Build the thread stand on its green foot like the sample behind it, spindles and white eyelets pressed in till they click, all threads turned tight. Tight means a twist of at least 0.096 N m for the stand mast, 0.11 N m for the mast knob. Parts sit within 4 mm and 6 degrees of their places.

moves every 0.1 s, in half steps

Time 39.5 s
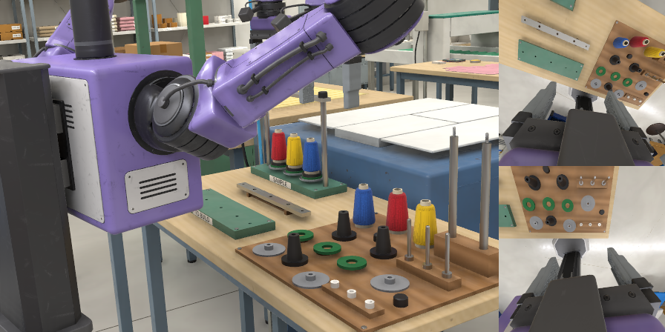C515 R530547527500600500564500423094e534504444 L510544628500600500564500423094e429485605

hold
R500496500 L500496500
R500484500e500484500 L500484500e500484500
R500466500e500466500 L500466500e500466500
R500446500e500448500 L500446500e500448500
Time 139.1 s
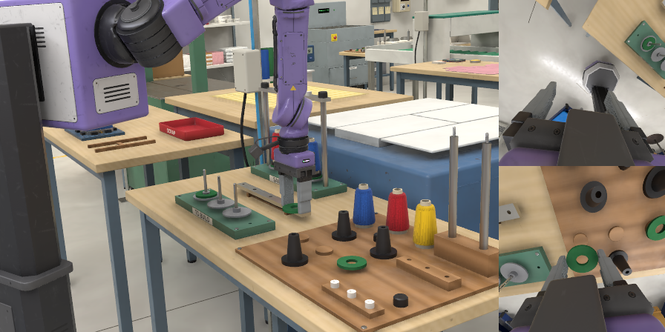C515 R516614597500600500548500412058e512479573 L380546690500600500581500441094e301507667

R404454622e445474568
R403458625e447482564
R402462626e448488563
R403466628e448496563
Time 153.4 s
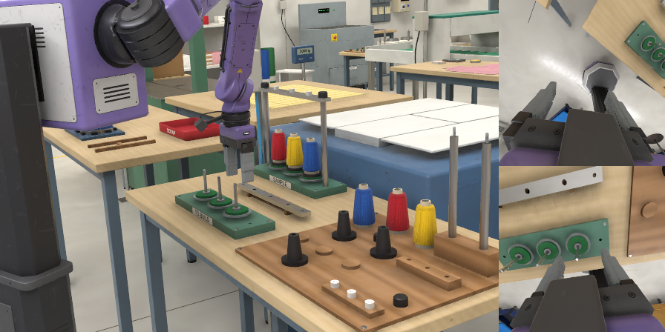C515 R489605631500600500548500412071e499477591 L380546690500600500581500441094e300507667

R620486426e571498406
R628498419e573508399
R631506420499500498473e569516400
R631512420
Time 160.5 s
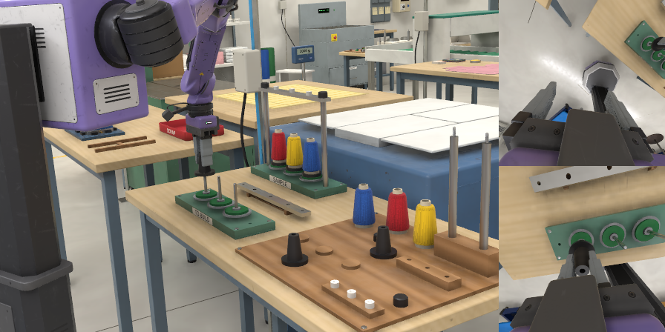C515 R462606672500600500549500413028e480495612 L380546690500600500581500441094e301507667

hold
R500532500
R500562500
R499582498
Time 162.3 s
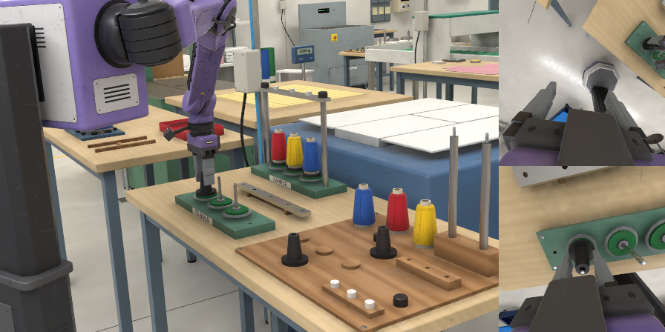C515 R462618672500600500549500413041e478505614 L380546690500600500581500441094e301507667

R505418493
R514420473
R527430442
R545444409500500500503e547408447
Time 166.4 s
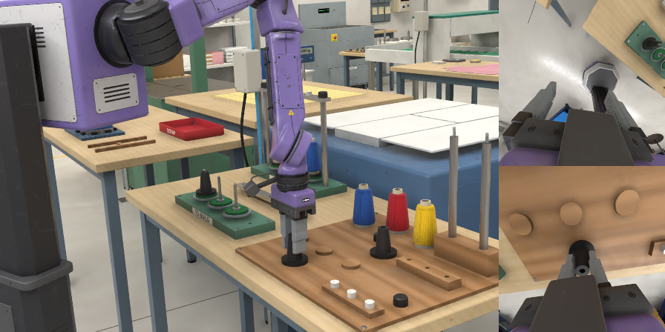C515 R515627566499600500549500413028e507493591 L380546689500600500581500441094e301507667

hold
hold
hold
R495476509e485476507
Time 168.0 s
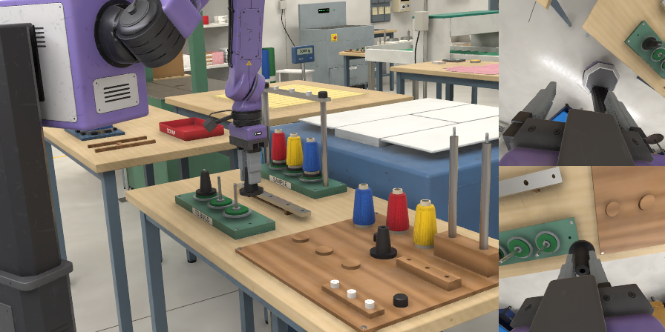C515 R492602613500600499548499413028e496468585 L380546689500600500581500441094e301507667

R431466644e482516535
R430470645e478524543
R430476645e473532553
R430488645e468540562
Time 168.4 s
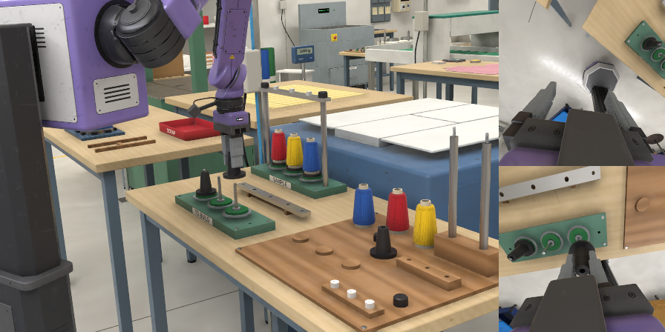C515 R482597634500600499548499413028e493471590 L380546689500600500581500441094e301507667

R432500638e465550567
R443516614e469554564
R457528584
R475528549
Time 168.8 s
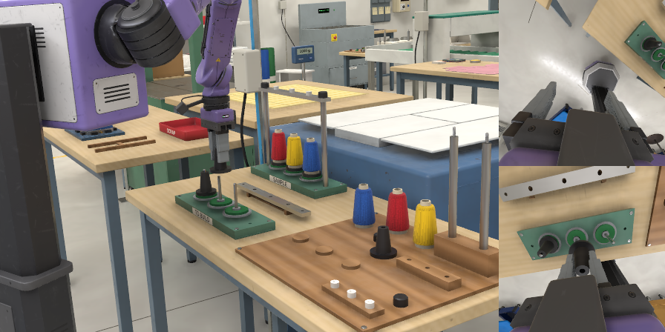C515 R474599651500600499549499413028e489478600 L380546690500600500581500441094e301507667

hold
hold
R500502503
hold
hold
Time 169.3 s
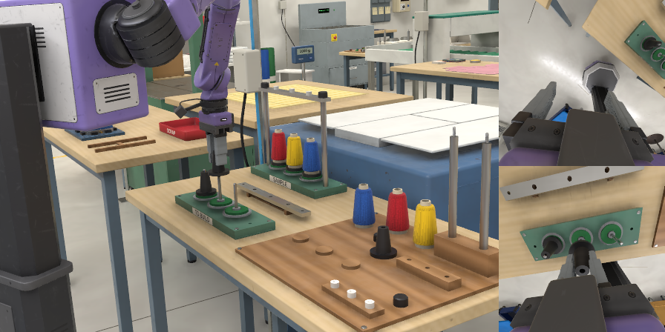C515 R473601653500600500549500413028e487481602 L380546689500600500581500441094e301507667

hold
hold
R499510498
R499520498
R499524498
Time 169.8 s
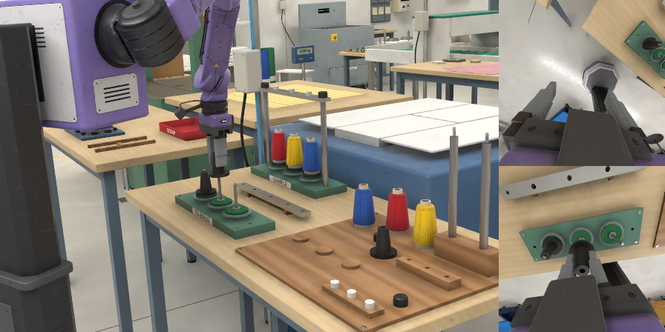C515 R473602653500600499548500413028e487482603 L380546689500600500581500441094e301507667

R500520500
R500514500
R500510500
R500510500
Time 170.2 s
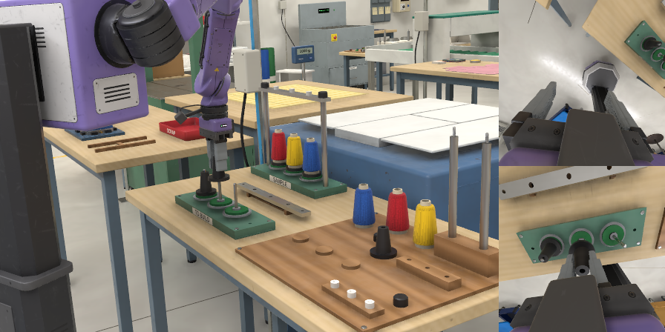C515 R473605653500600499549500413028e487483604 L380546690500600500581500441094e301507667

R500510500
hold
hold
hold
hold
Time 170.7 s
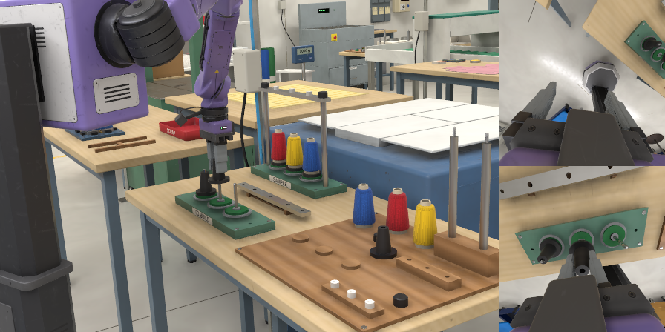C515 R473606653500600499549500413028e487484605 L380546690500600500581500441094e301507667

R502532499
R502562499
R502582499
R499578498
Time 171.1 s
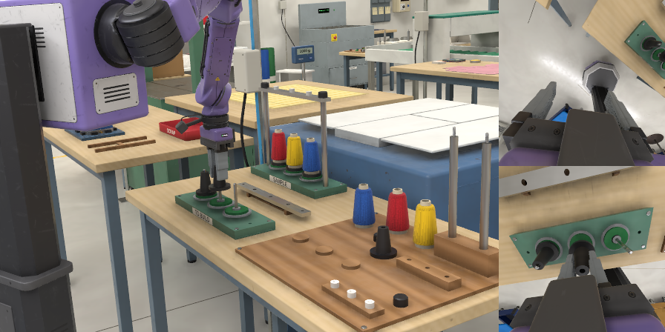C515 R473612653500600499548499413028e486489607 L380546689500600500581500441094e301507667

R500554500
R499530498503500500500
R499512498
hold
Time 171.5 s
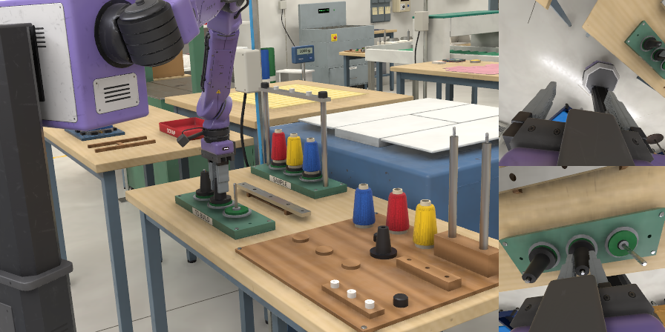C515 R473619653500600500549500413028e485494609 L380546690500600500581500441094e301507667

hold
hold
hold
R500500500500500500513
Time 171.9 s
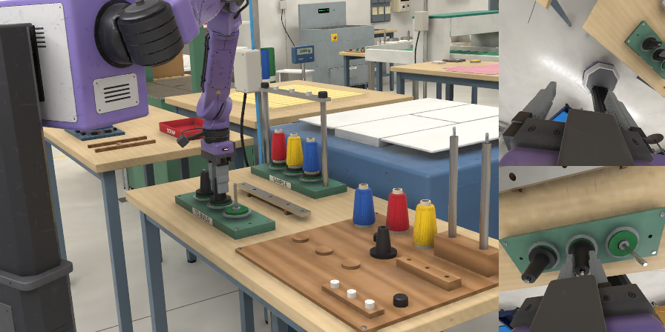C515 R473619653500600500549500413028e485494609 L380546690500600500581500441094e301507667

hold
hold
hold
R500496500e504502499
R500470500e510482490
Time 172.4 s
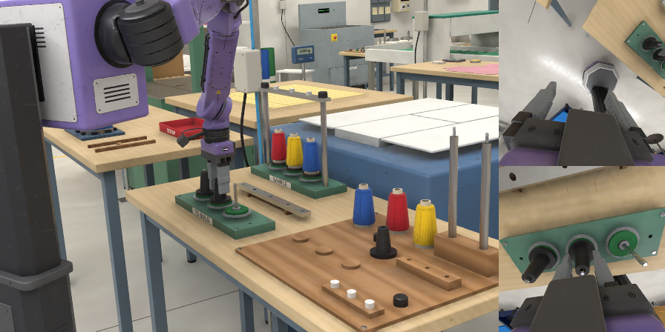C515 R473619653500600500549500413041e485494609 L380546690500600500581500441094e301507667

R502442499
R505420496
R511416488
R535424464
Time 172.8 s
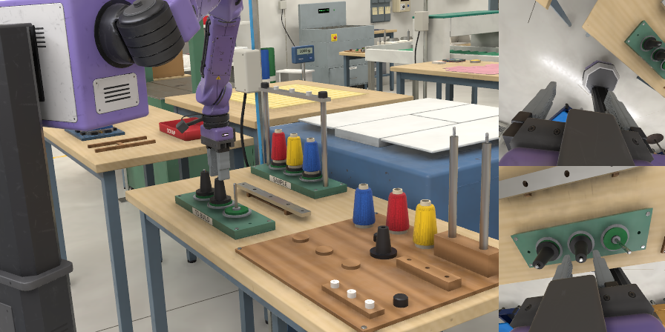C515 R474609652500600501548501413041e487487606 L380546689500600500581500441094e301507667

R562436440500500500503
R588452415e559444424
R606466399e569454413
R612478391e573466409
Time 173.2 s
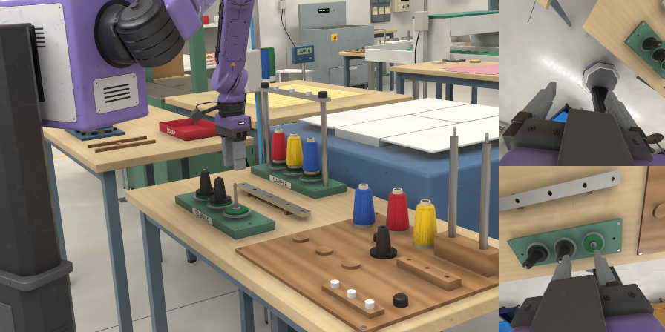C515 R486601641500600501549501413044e494478596 L380546690500600500581500441094e301507667

R616488385e571474406
R616494385e568482403
R616498385e566490400
R616502385e562496395
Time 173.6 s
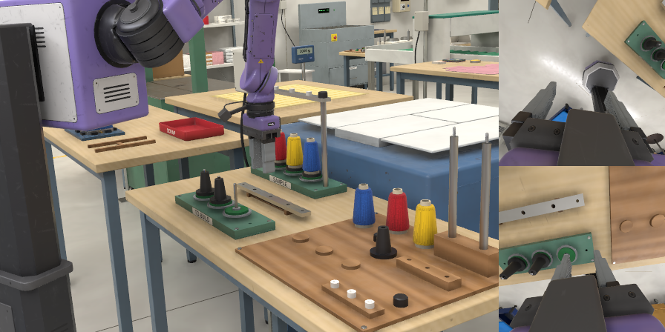C515 R503600624500600501549501413044e504474582 L380546690500600500581500441094e300507667

R616504385e557500392
R617508384e552510390
R616510385e548516388
R617514387e544524387
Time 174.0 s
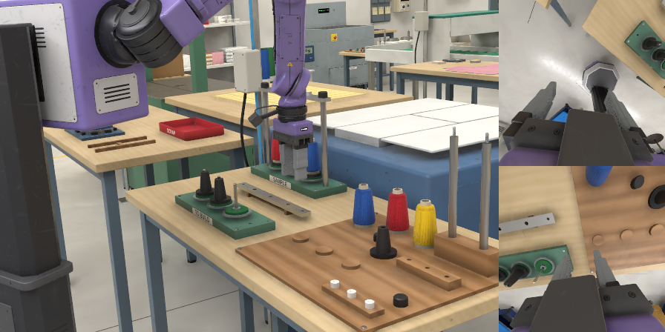C515 R521601608499600501548501413044e513475565 L380546689500600500581500441094e300507667

R617516387e539530386
R618520386e533536388
R618522386e528544392
R616526385e522548397
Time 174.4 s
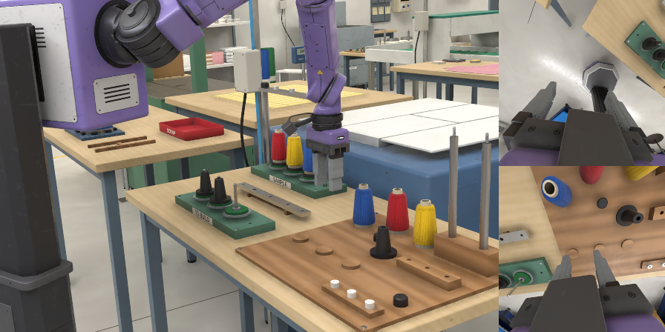C515 R538604591499600501549501413044e519480548 L380546689500600500581500441094e300507667

R614530387e518554405
R612540388e516564415
R608546394e515572426
R589554412
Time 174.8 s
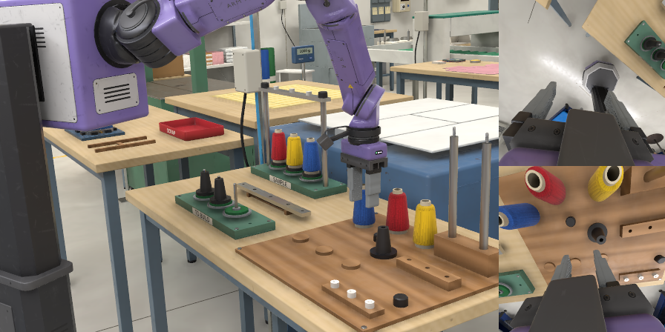C515 R555609575499600501549501413044e521488534 L380546689500600500581500441094e300507667

R567554433
R542542460
hold
hold
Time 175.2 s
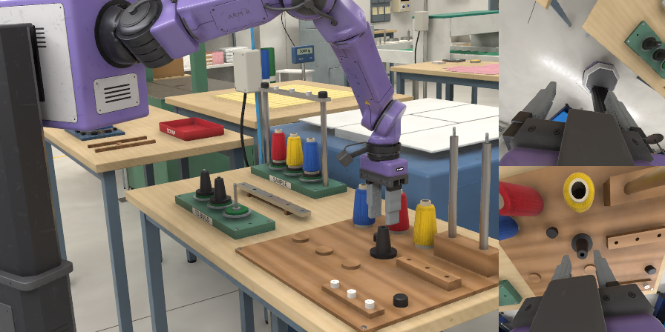C515 R561616569499600500549501413044e523496530 L380546689500600500581500441094e301507667

hold
hold
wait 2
R499528498
R497552500
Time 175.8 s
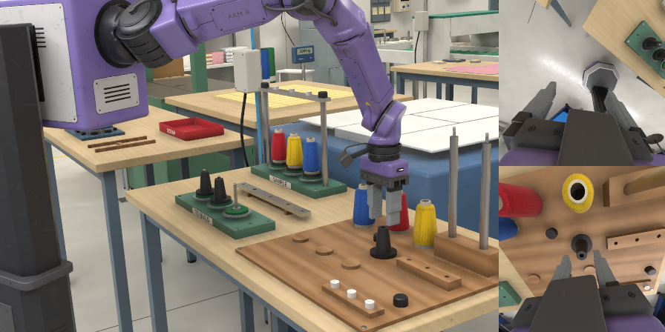C515 R562616569500600500549500413044e523497530 L380546689500600500581500441094e301507667

R497570500
R498570501
R500552500
hold
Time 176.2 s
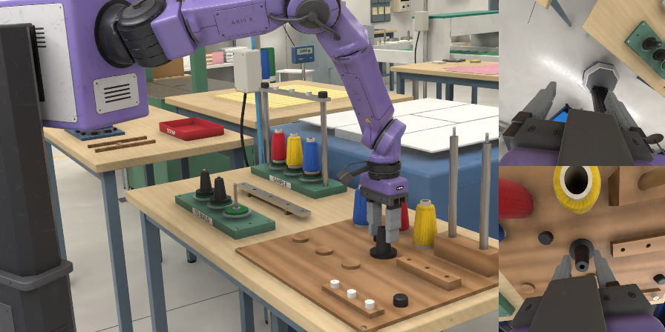C515 R561626569500600500549500413044e525503535 L380546689500600500581500441094e301507667

hold
R500502500500500500460
R500500500500500500460
R500500500500500500464
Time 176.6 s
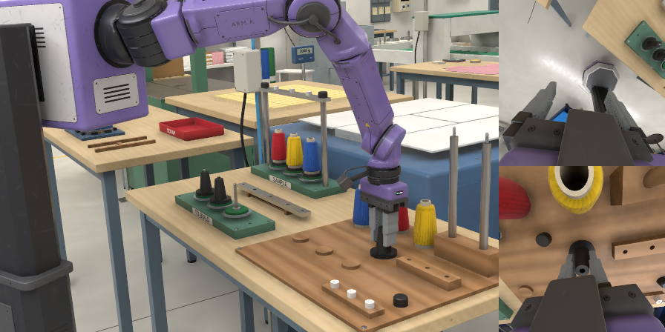C515 R561627568500600500548500413029e525504535 L380546689500600500581500441094e301507667

hold
hold
hold
R491476508e497482493
R478452520e492460491
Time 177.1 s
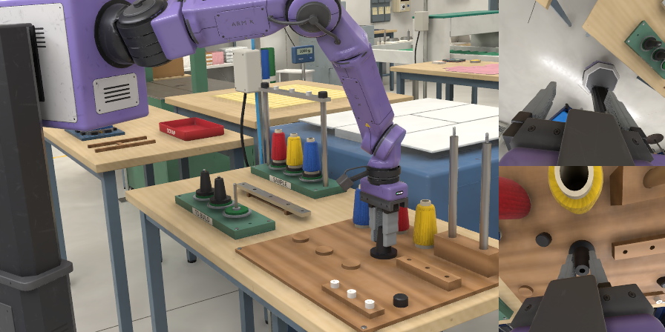C515 R561627568500600500548500413029e525504535 L380546689500600500581500441094e301507667

R451432545e488436502
R424422565e486418524
R401426581e484412549
R390430590e480412568
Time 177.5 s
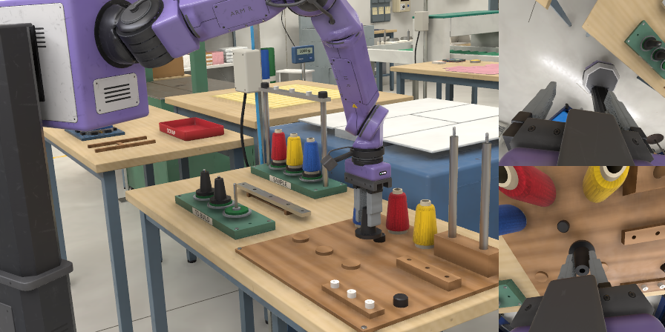C515 R553617576500600501549500413029e524494537 L380546689500600500581500441094e301507667

R382440596e476420581
R381446597e472428590
R377454600e467436596
R376456601e461442601
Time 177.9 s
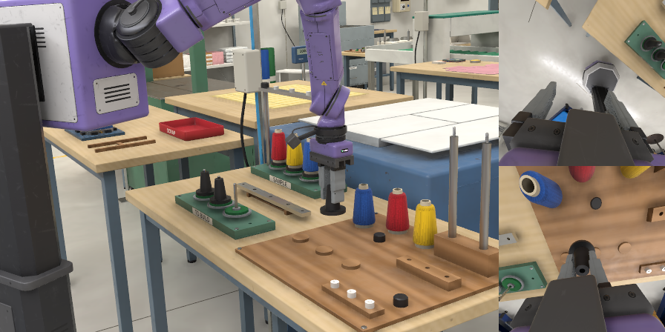C515 R536608591500600500548500412029e520482550 L380546689500600500581500441094e301507667

R374460602e457450605
R373464604e451456604
R373468604e445464604
R373470604e441470602
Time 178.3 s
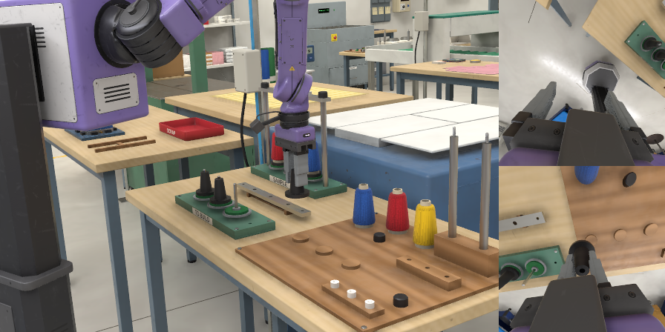C515 R517603606500600500548500412029e513474566 L380546689500600500581500441094e301507667

R373474604e439478599
R373478604500500500500e436484596
R373484604
R377492603
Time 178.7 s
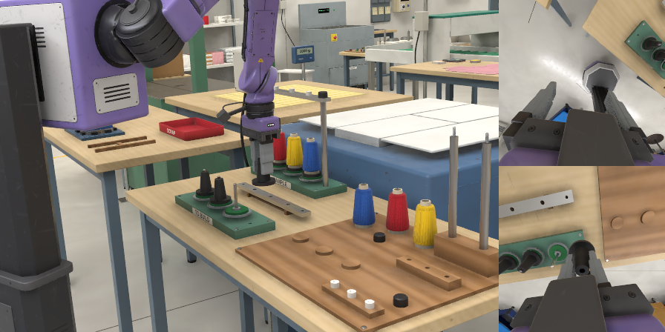C515 R499599621501600500548499412029e503471580 L380546689500600500581500441094e301507667

R396504587
R418516567
R449518542
hold
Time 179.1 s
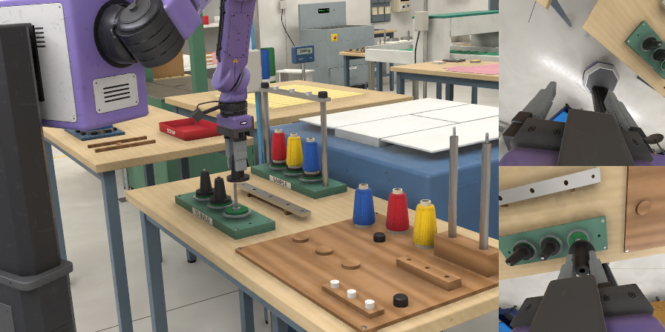C515 R485600633500600500548499412029e494473592 L380546690500600500581500441094e301507667

hold
hold
hold
hold
hold
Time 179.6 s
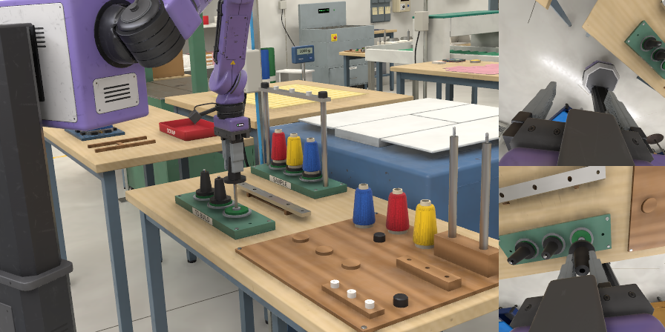C515 R484601634500600500548500412029e494474593 L380546689500600500581500441094e301507667

R500510500
R500518500
R500522500
R500518500
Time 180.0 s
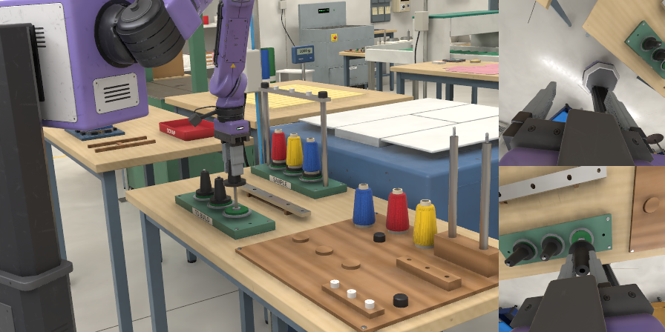C515 R483603634500600500548500412029e493475594 L380546689500600500581500441094e301507667

R500512500
R500510500
R500510500
R500510500
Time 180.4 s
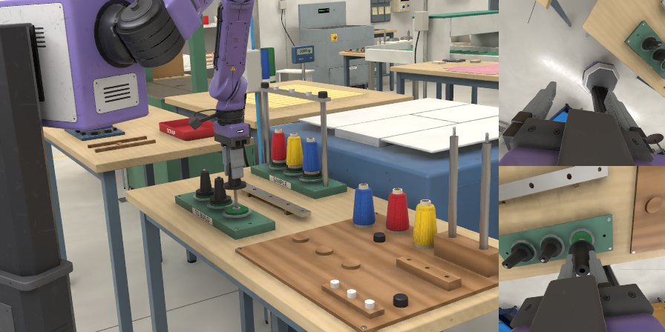C515 R483605634500600500548500412029e493476595 L380546689500600500581500441094e301507667

hold
hold
hold
hold
R500532500e506528513
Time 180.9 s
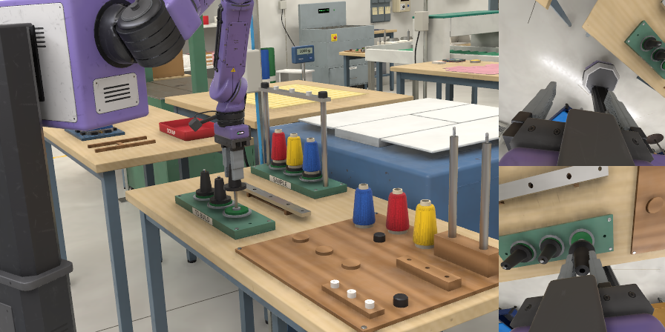C515 R483606634500600500548500412029e493477596 L380546689500600500581500441094e301507667

R500564500e503550529
R500582500e499564540
R500580500e493560539
R500554500e491540528
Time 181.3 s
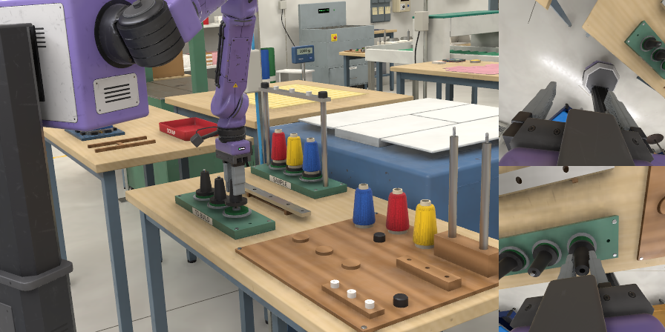C515 R484617634500600500548500412029e493484600 L380546690500600500581500441094e301507667

R499532498e493522516
Re498510507
hold
R500500500
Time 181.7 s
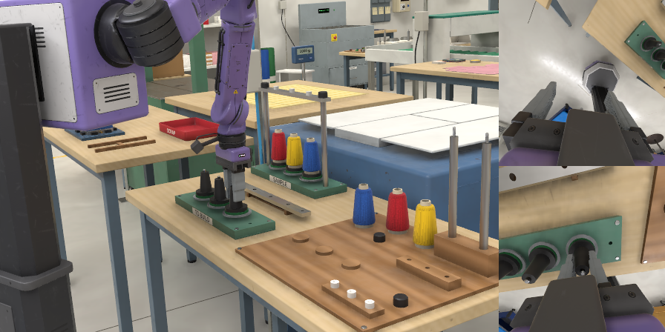C515 R483619634500600500548500412029e492487602 L380546689500600500581500441094e301507667

hold
R500500500498500501513
hold
hold
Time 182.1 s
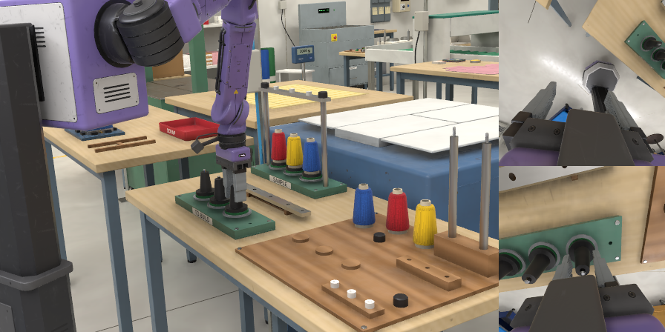C515 R483619634500600500548500412042e493487602 L380546689500600500581500441094e300507667

hold
R500494500
R500470500
R500444500
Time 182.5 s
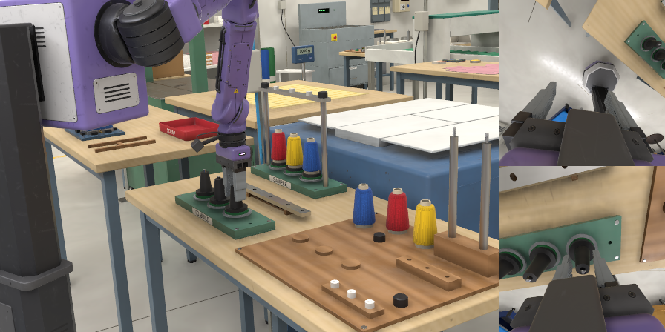C515 R483618634500600500548500412042e493487602 L380546690500600500581500441094e300507667

R504426499
R512422496
R540430486
R572442475500500500519
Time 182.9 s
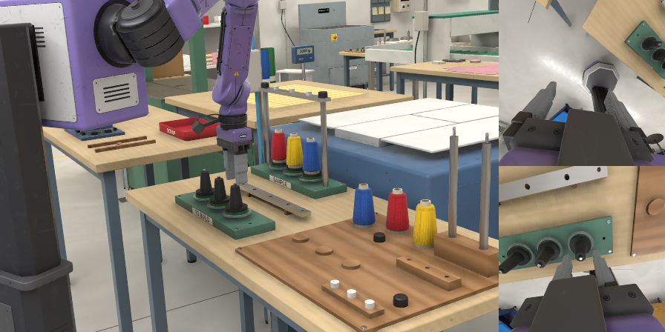C515 R486607633500600500548500413042e495479596 L380546689500600500581500441094e301507667

R608454461
R630464454e577492401
R643474448e579504394
R649480446e576514394
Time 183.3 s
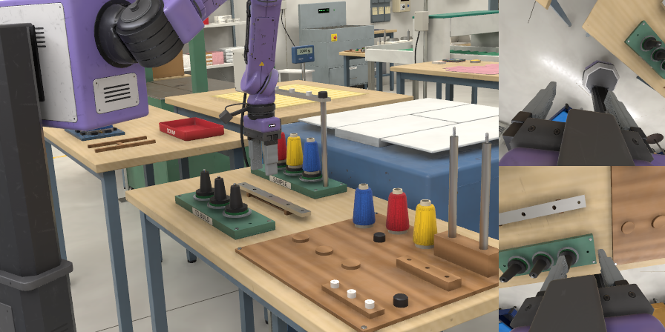C515 R504601627500600500548500412061e505476582 L380546689500600500581500441094e300507667

R651486444e569522395
R651488444
R651492444
R654496445
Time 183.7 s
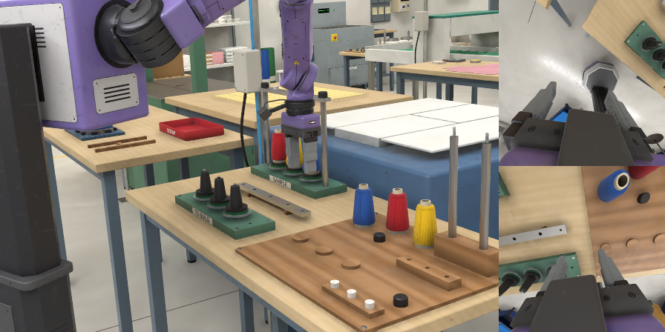C515 R527599619500600500549500413061e515480568 L380546689500600500581500441094e300507667

R654498445e540544426
R654502445e537550434
R652504443e533556442
R652508443
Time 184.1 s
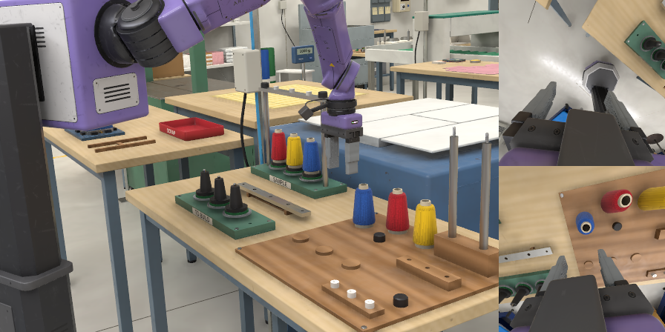C515 R549599611499600500548500413061e521487557 L380546689500600500581500441094e300507667

R651514444
R646520448
R623530454
R595534464
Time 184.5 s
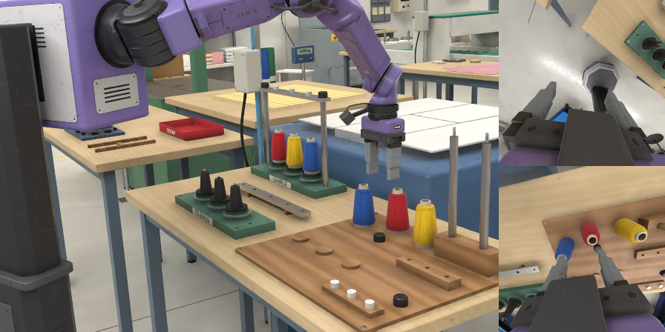C515 R570602604499600499548500413061e524496554 L380546689500600500581500441094e300507667

R558528479502500499500
R531518490
hold
hold
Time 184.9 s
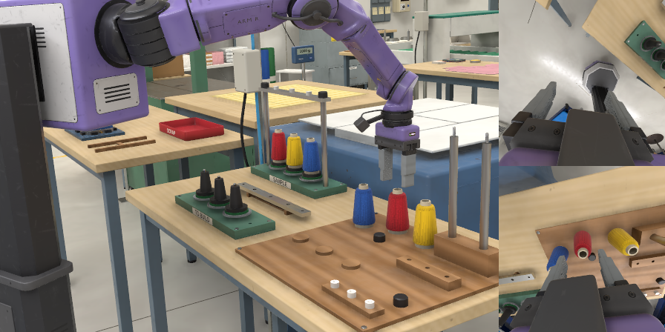C515 R575605602500600500548500413061e525502555 L380546689500600500581500441094e301507667

hold
hold
R500500500
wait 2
R500516497
R502536496
R502564496
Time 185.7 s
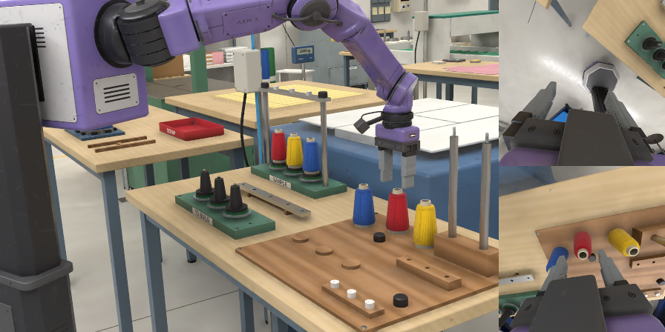C515 R576607602500600500549500413061e525503556 L380546689500600500581500441094e301507667

R503582497
R502584499
R500572500
R500546500
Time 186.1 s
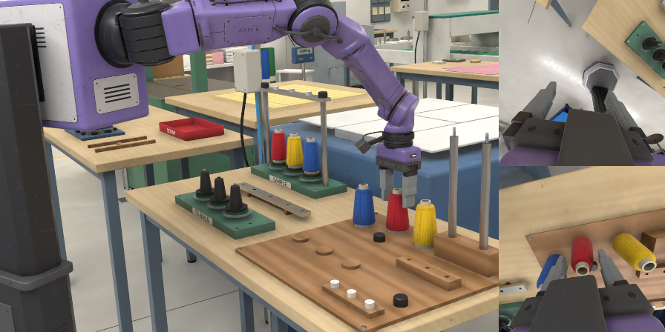C515 R576618601500600500549500413061e525511560 L380546689500600500581500441094e301507667

R499524498
hold
R500504500500500500460
R500502500500500500460
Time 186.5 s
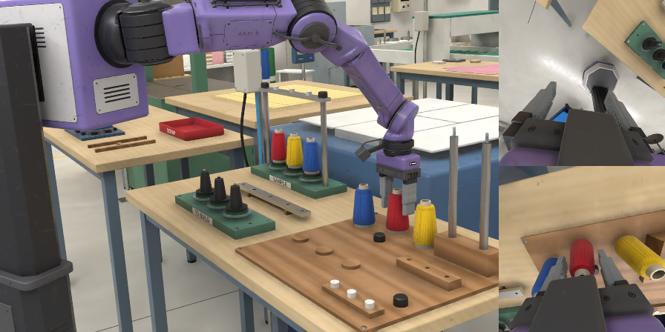C515 R576622601500600500549500413055e525513561 L380546689500600500581500441094e301507667

R500500500500500500460
R500500500500500500490
R500500500500500500490
R500500500500500500490
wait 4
R498470501e503480485
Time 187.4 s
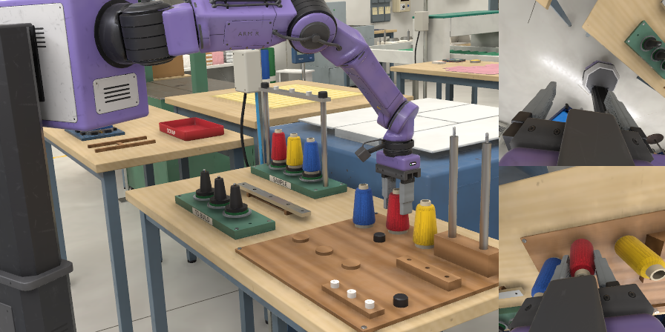C515 R576622601500600500549500413045e525513561 L380546689500600500581500441094e301507667

R496440501e501452473
R481400502e502420455
R464374501e496398444
R440364502e489388439
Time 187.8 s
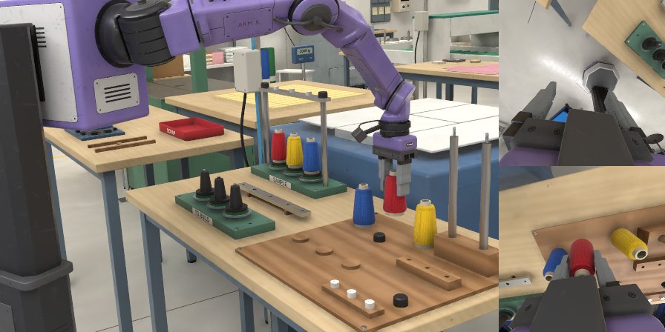C515 R573608602500600500548500413045e526504556 L380546689500600500581500441094e301507667

R420366506e479388437
R399378512
R386392518
R373406528
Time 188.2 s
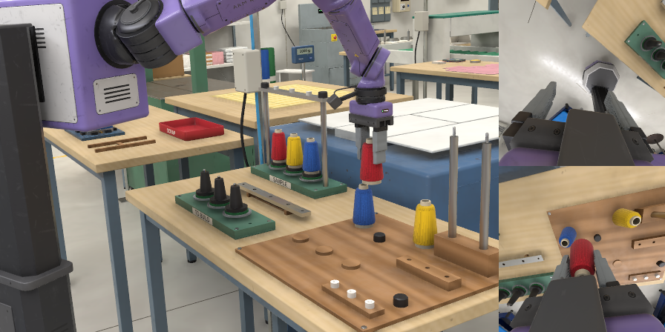C515 R559590604500600501549500413045e522488547 L380546689500600500581500441094e301507667

R367418536e461414490
R363432547e462424508
R362442558e462434526
R362454568e463442546
